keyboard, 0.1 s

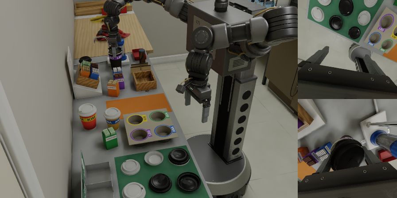R -240 806 1696, 0 100 0, 2 0 100, 86. L 157 673 884, 0 100 0, -41 0 91, 110. Base. Camera 955, -2 57 82, 100 3 0

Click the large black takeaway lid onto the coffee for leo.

R> f4 x3
